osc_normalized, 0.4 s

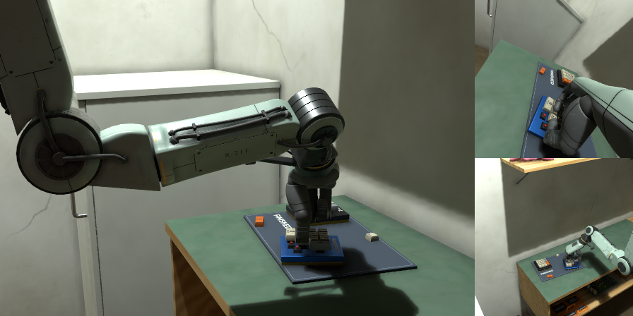R 539 30 42, 0 0 -100, 57 82 0, 9, tips 22 35 129, 24 75 131, 8 53 82, -13 49 73. Camera 62 -713 394, 42 88 -23, 90 -44 -2

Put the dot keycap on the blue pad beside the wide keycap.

[0.006, -0.001, 0.006, 0.000, 0.000, 0.000, 0.83, 0.000, 0.009, 0.000, 0.000, 0.000, 0.000, 0.000, -0.009, 0.029, 0.000, -0.007, 0.018]
